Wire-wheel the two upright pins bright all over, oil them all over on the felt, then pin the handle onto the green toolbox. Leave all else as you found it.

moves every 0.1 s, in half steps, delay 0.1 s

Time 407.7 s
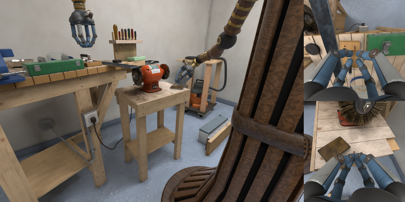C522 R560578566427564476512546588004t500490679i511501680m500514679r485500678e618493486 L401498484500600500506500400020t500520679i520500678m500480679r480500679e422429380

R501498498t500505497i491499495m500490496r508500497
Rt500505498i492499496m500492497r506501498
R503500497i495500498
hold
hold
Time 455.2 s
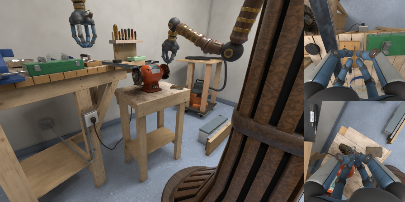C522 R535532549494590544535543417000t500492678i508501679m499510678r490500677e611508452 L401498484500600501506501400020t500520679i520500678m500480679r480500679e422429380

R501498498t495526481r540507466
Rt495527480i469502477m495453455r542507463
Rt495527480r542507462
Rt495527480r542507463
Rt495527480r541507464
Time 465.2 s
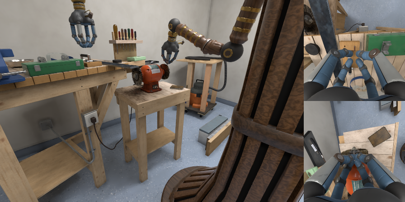C522 R535533549493590544477541412000t500492678i509501679m500510678r490500677e609508450 L401498484500600501506501400020t500520679i520500678m500480679r480500679e422429380

R501498498507416458500t495527480
R501496498505438470500t495527480i467502475
R501498498502474488500t495527480
Rt495527480
Rt495525482i471502479m495455459r537506469
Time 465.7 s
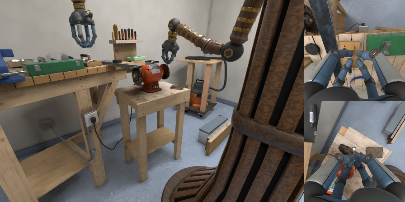C522 R535533550493589544534544417000t500492678i509501679m500510678r490500677e610508451 L401498484500600501506501400020t500520679i520500678m500480679r480500679e422429380

Rt495527481i468502476m496453456r540506466
Rt495527480i467502475m496453455r542506463
Rt495527480r542506462
Rt495527480r541506464
Rt495527480r540506465
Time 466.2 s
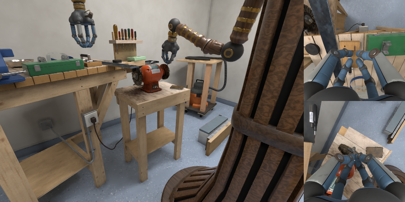C522 R535533550493589544534544417000t500492678i509501679m500510678r490500677e610508451 L401498484500600501506501400020t500520679i520500678m500480679r480500679e422429380

Rt495527480
Rt495527480r541506464
Rt495527480
Rt495527480
Rt495527480
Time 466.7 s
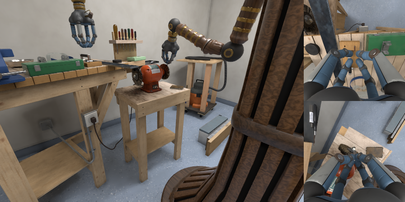C522 R535533550493589544534544417000t500492678i509501679m500510678r490500677e610508451 L401498484500600501506501400020t500520679i520500678m500480679r480500679e422429380

Rt495527480
Rt495527480
Rt495527480
Rt495527480
Rt495527480
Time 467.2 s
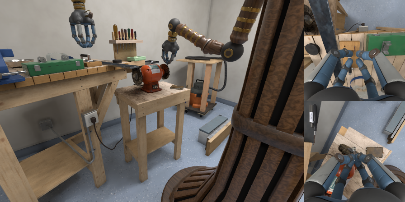C522 R535533550493589544534544417000t500492678i509501679m500510678r490500677e610508451 L401498484500600501506501400020t500520679i520500678m500480679r480500679e422429380

Rt495527480
Rt495527480
Rt495527480
Rt495527480r541506465
Rt495527480
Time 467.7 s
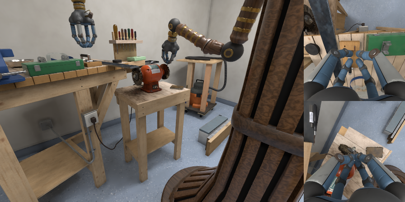C522 R535533549493589544534544417000t500492678i509501679m500510678r490500677e610508451 L401498484500600501506501400020t500520679i520500678m500480679r480500679e422429380

Rt495527480
Rt495527480
Rt495527480
Rt495527479
Rt495527479
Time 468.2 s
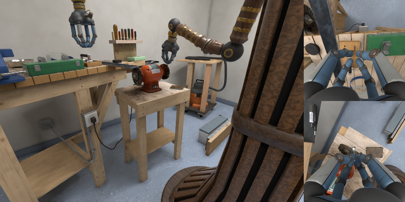C522 R535533549493589544534544417000t500492678i509501679m500510678r490500677e610508451 L401498484500600501506501400020t500520679i520500678m500480679r480500679e422429380

Rt495527480
Rt495527480
Rt495527480
Rt495527480i467502474
Rt495527480
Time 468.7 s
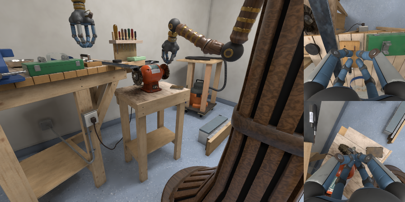C522 R535533549493589544534544417000t500492678i509501679m500510678r490500677e610508451 L401498484500600501506501400020t500520679i520500678m500480679r480500679e422429380

Rt495527480r540506465
Rt495527480i467502475r540506466
Rt495527480
Rt495527480
Rt495527480
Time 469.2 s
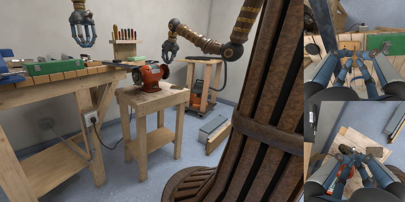C522 R535533549493589544534544417000t500492678i508501679m500510678r490500677e610508451 L401498484500600501506501400020t500520679i520500678m500480679r480500679e422429380

R498494496503500497500t495527480 L501504498
R496484489509500487500t495527480r540506465 L503518500
R494480482513500479500t495527480 L503534500
R488482480514502475500t495527480r540506466e488492527 L503548500
R486484480514504475500t495527480 L503550500
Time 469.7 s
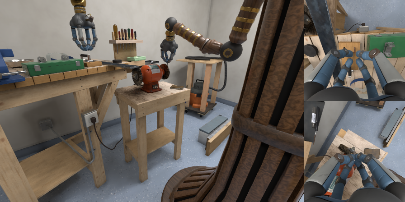C522 R534530547503587550539545419000t500492678i508501679m500510678r490500677e609508452 L401504484500600500506500400020t500520679i520500678m500480679r480500679e423431381

R487484481514504475500t495527480 L503542500499500502500
R486492483512502476500t495527480 L501528498
R480502486512502476500t495527480 L501514498
R485508490513518490500t495525481i469502477m495454457r538506468 L504506498t500495500i496500500m500505500r505500500
R494504495519546524500t495526481r539506467
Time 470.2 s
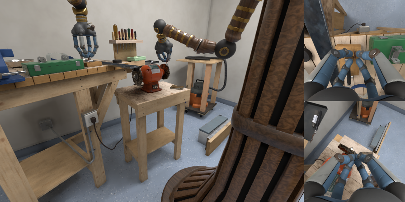C522 R530528543524576560545545423000t500492678i508501679m500510678r490500677e604505459 L401513484500600500506500400020t500520679i520500678m500480679r480500679e425436382

R501502498523564551500t495527480i467502475m495453455r541505464 Lt500495500i496500500m500505500r505500500
R503500500526570559500t495527480 Lt500495500i495500500m500505500r505500500
R503500500526572559500t495527480 Lt500495500m500505500r505500500
R503500500526570559500t495527480r540506466 Lt500495500i495500500m500505500r505500500
R503500500526570559500t495527480 Lt500495500i495500500m500506500r506500500
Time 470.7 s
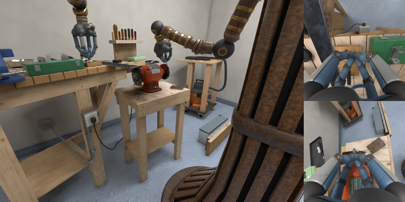C522 R529528543527575561468566432000t500492678i508501679m499510678r490500677e601506456 L401513484500600500506500400005t500512679i514500679m500487679r487500680e425436382

R503500500526572559500t495527480 Lt500499499i494500499m500502499r507500499
R503502500526572559500t495527480r540505465 Li493500499r502500499
R503502500526570559500t495527480 Lt500495498i495500498m500507497r506500497
R503500500525570558500t495527480m496453455 Lt500482490i478500485m500525485r523500484
R502498501525570558500t495527480 Lt500474484i467500474m500537474r536500473
